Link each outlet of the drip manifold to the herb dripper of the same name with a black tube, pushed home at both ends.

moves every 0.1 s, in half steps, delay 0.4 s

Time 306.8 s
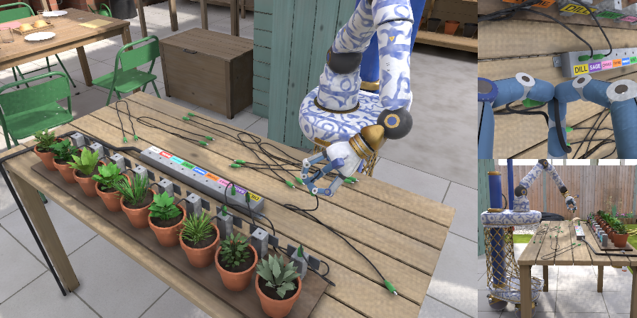C536 R539644428431571514488470595000t500488632i506502633m495503634e587543477

R484506578480672497500
R495504562481674504500
R502504548484678509500e453456568
R508502531488680514500e488442573
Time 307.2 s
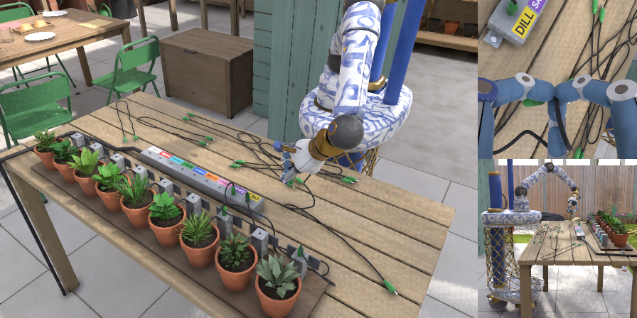C536 R531647446471578555566475570000t500488632i506502633m495503634e572549473

R510498515493680517500e521432574
R511496502498670518500e547434565
R509494489504654516500e562446549
R506492481508632511500e568460530
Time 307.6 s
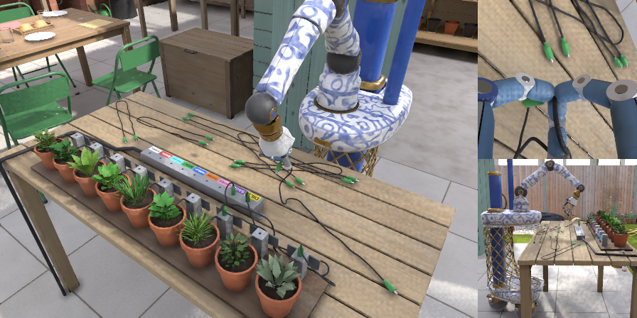C536 R533649459540588527580481443000t500488632i506502633m495503634e556541488

R503490476509608509500e567474514
R502488472509592506500e561484503
R502488472510578503500e557492494
R499486471510568503500e554500486
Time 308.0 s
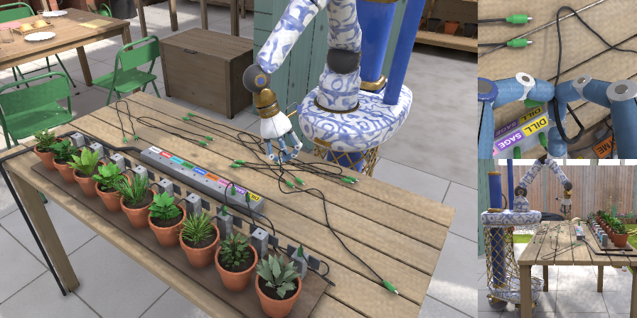C536 R534648457529594479476486404000t500488632i506502633m495503634e568530498

R496486471507560503500e552506480
R496486471507556503500e552512473
R495484472507552500500e551518468
R495482472507548500500e550522467
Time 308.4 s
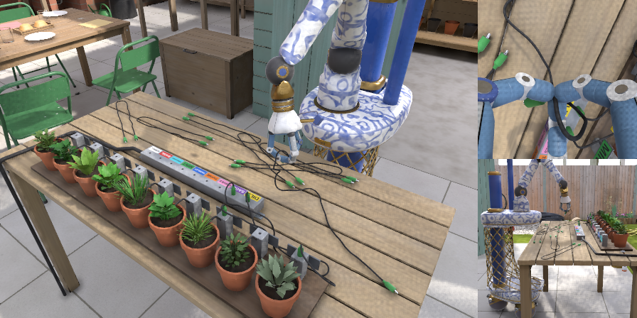C536 R534646451507596474421489439000t500488632i506502633m495503634e580528497

R493482473504544499500e545524467
R494482475504540499500e541526468
R495484476504536499500e535526470
R494484477504532499500e527526473
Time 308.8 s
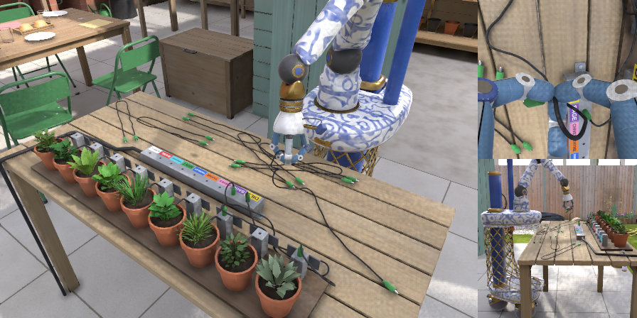C536 R532643445497597477405491471000t500488632i506502633m495503634e589530492

R493486483503526498500e520522476
R495488486502520499500e514518482
R496492488502516499500e511514487
R497494492500510500500e506510491
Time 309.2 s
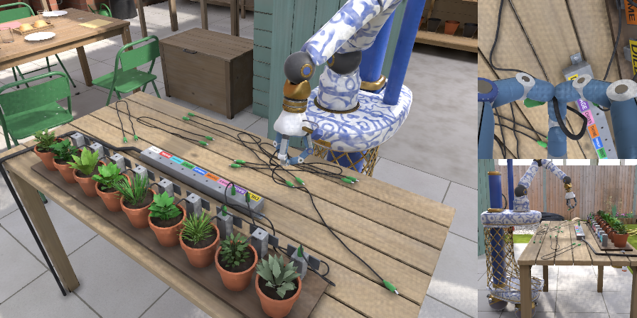C536 R531638440491598483400491501000t500488632i506502633m495503634e598535485

R499496498500504500500
hold
R500500500
hold
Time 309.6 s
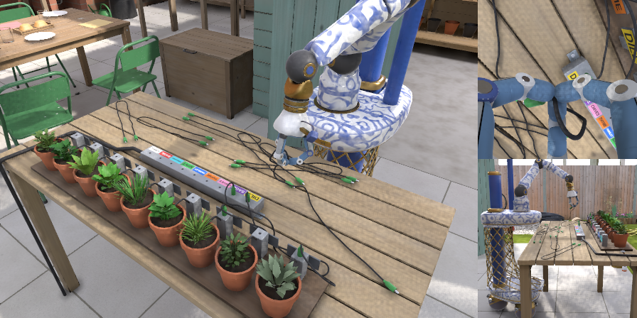C536 R529636436489599486402492519000t500488632i506502633m495503634e602540481

hold
hold
hold
hold
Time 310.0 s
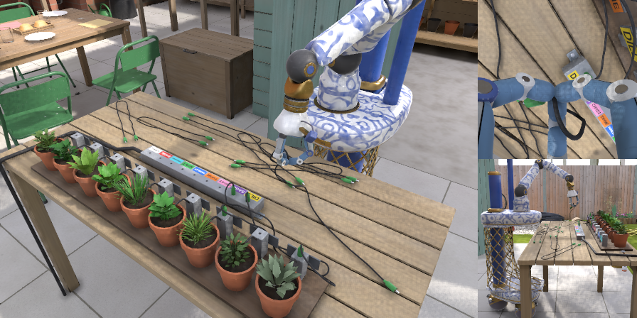C536 R529635436489598486402492520000t500488632i506502633m495503634e602540481

hold
hold
hold
hold
